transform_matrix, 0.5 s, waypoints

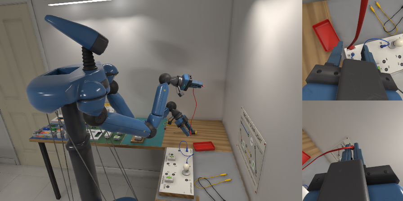R 657 69 541, 96 13 -25, 28 -48 83, 10. L 611 116 181, 51 -38 -77, -59 -80 0, 51. Base. Camera 332 -1032 888, 2 93 -36, 100 -4 -6
right matrix: 0.014 0.283 0.959 0.657 0.866 -0.483 0.130 0.069 0.500 0.829 -0.252 0.541; gripper: 0.010
left matrix: 0.617 -0.595 0.515 0.611 -0.459 -0.804 -0.379 0.116 0.639 -0.002 -0.769 0.181; gripper: 0.051
base: 0.000 0.000 0.000

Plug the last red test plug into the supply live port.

right matrix: 0.014 0.283 0.959 0.657 0.866 -0.483 0.130 0.069 0.500 0.829 -0.251 0.542; gripper: 0.000
left matrix: 0.552 -0.594 0.585 0.609 -0.411 -0.805 -0.429 0.117 0.726 -0.004 -0.688 0.180; gripper: 0.000
